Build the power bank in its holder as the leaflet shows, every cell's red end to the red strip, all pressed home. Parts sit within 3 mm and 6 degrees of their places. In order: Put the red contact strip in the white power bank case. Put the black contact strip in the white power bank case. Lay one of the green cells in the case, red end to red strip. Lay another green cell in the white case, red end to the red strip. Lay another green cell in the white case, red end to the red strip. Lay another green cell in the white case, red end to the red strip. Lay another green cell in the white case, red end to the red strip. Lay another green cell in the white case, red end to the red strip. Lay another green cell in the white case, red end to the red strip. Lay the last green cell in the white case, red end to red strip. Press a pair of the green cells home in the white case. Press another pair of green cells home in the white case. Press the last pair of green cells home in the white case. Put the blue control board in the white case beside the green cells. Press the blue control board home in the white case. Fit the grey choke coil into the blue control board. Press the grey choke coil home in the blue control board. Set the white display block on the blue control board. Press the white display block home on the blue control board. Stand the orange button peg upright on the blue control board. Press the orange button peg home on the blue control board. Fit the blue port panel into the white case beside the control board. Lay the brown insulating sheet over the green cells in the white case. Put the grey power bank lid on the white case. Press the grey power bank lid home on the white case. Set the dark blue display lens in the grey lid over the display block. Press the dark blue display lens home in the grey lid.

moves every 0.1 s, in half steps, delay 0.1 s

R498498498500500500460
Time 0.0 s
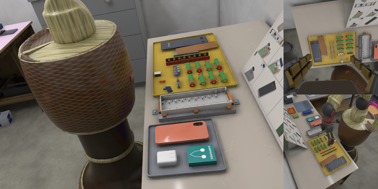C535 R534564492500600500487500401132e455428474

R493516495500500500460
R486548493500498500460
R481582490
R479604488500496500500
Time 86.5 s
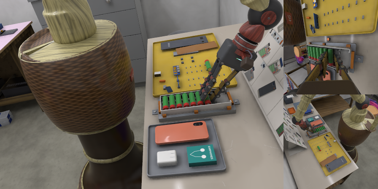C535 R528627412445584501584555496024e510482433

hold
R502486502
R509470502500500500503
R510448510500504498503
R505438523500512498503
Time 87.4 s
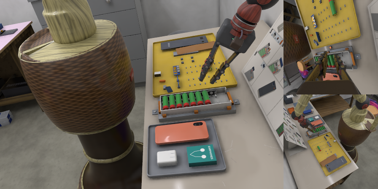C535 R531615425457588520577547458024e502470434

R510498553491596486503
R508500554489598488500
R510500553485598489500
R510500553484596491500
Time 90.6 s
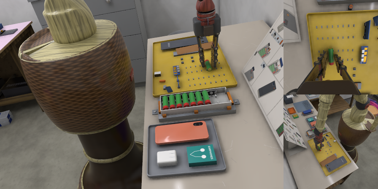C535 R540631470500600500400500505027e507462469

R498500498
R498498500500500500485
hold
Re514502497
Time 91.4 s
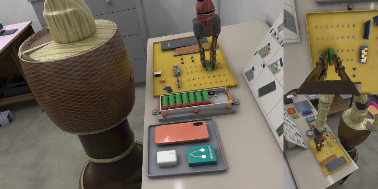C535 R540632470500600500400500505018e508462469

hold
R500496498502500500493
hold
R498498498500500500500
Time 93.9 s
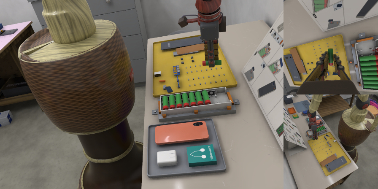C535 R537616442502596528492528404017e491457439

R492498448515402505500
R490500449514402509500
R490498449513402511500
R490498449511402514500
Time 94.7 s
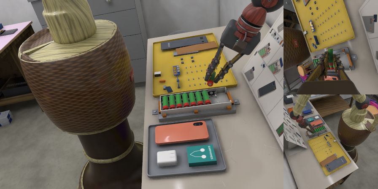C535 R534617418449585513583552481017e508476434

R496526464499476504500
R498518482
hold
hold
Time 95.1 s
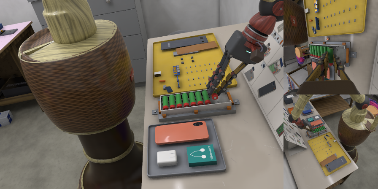C535 R533621411445583504583555496017e510481433

hold
R498498502
hold
R498498502
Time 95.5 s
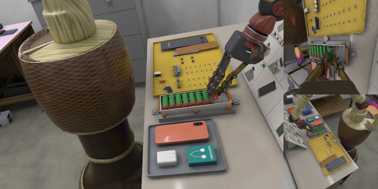C535 R533621411445584503583555496017e510481433

hold
R497498503
Re479528509
Re479528509
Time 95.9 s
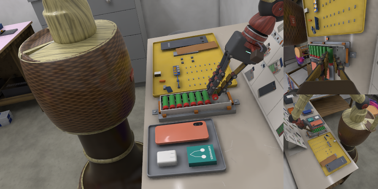C535 R533622412445584503583555495017e510481433

Re480528511
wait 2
R500506502500498498500
R501514504498498498500
R497516503
R496514501
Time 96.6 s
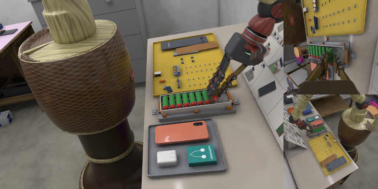C535 R533624412445584502584555496017e511482433

R498510500
R498506500
R498502500
R496502501500500500510
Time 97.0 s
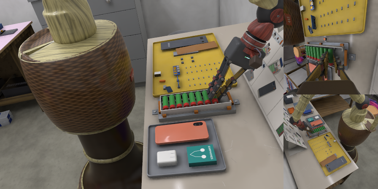C535 R533627412446584502584554496017e512484433

R496500501500500500507
hold
hold
hold
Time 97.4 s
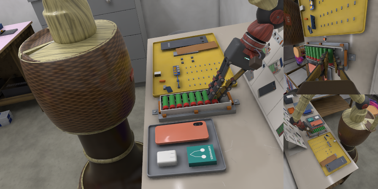C535 R533627412445584502584555496017e512484433

hold
R496498501
hold
hold
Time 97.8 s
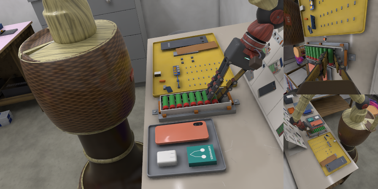C535 R533627412445584502584555496024e512484433

R504486501
R508474500499500496490
R502476502500500484500
R488486503499500469500
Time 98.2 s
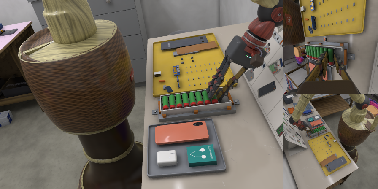C535 R534624412447585502585553496024e510480433

R482490502499500461500
R484488502499500461500
R484490502499502461500
R486492501499502461500
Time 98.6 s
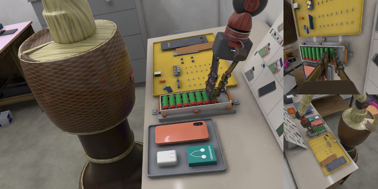C535 R531623412472596501596528495014e497466434

R486492501499500461500
R486492501498500466500
R488504503499500478500
R494518501
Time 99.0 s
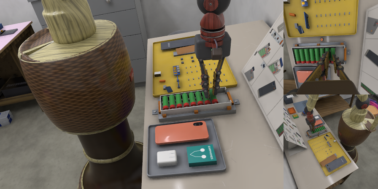C535 R528622412499600500600501494014e488459433

R500530500
R498534502
R495532503
R494532501
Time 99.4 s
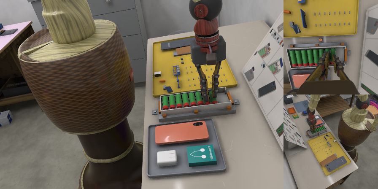C535 R528625412500600500600500494013e489461432

hold
hold
R494514501
R494498501
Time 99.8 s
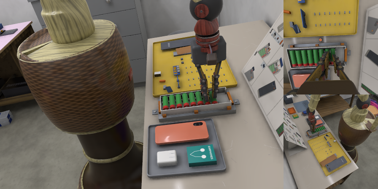C535 R528625412500600500600500494013e490462432

R492484502
R482474502
R449478503
R425490505
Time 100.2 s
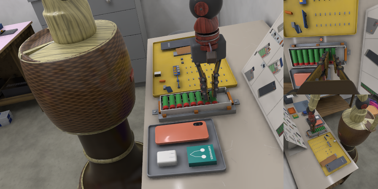C535 R526623412500600500600500494014e485457433

R444506505
R482516502
R500528502
R500532502
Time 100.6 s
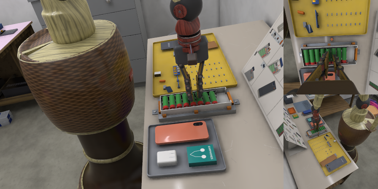C535 R517624413501600500600499494014e484458432

R494532501
R494530501
R496514501
R498498500
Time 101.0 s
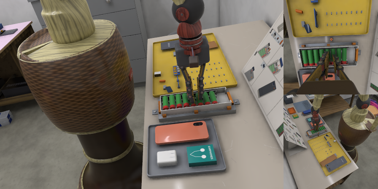C535 R517625413500600500600500494014e485459431

R494484501
R484474502
R451478503
R427490504
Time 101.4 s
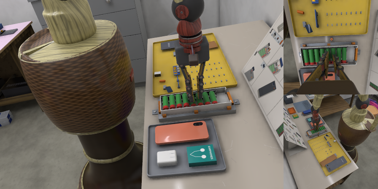C535 R515622413500600500600500495014e480455432

R444506505
R480518503
R500528502
R500532502
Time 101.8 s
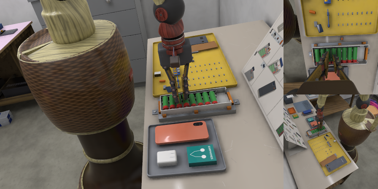C535 R506624414501600500600499494014e479456431

R497532503
hold
R496514501
R496498501
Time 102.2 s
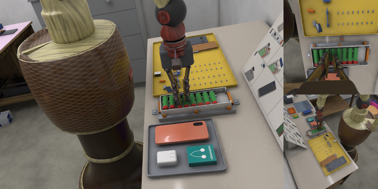C535 R506625414500600500600500494014e480457430

R494484501
R484474502
R451478503
R427490504
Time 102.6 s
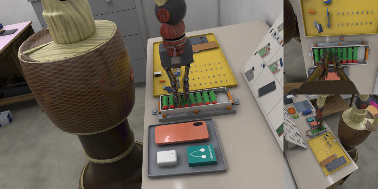C535 R504622414500600500600500494014e475453431

R446506504
R480518503
R500528500
R500532502
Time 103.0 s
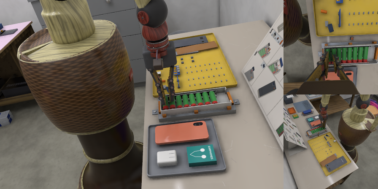C535 R495624414501600500600499495014e474454429

R495532503
hold
R496514501
R496496501
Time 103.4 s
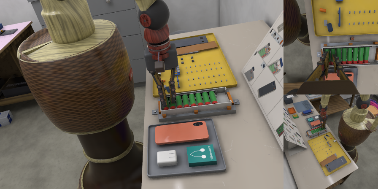C535 R495625414500600500600500494013e475455429

R498480500
R498468500
R497474503
R497488503
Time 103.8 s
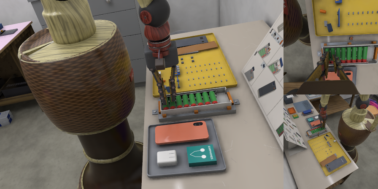C535 R495622414500600500600500494014e472451431

hold
hold
hold
hold
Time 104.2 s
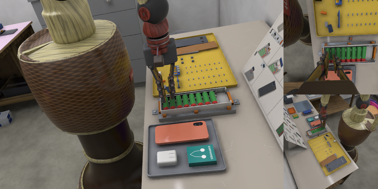C535 R495621414500600500600500494014e472451431

R498496500
hold
R498496500
hold
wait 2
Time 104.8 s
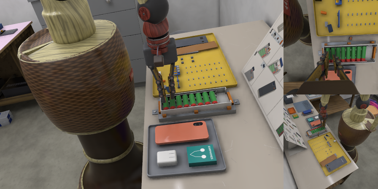C535 R495621414500600500600500494014e471451431

R504484528500500500503
R511474559
R521478592
R526490615
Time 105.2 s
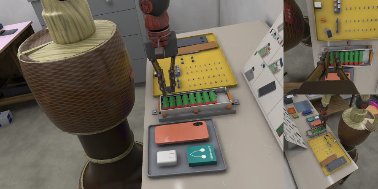C535 R498617425500600500600500494014e472448440

R529498625
R529500627
R529502625
R527504619
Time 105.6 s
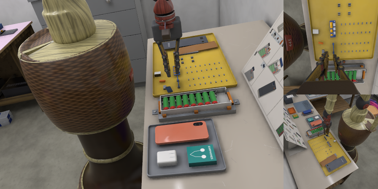C535 R505618451500600499600500494017e477448457

R524510605
R520516588
R511524559
R505530532
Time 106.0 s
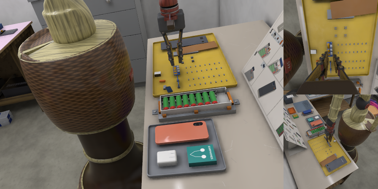C535 R509622470500600499600500494017e482451469

R503520512
hold
hold
hold
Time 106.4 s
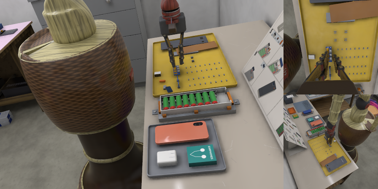C535 R510624471500600500600500494017e485454470

hold
hold
R500498498
R499498496
hold
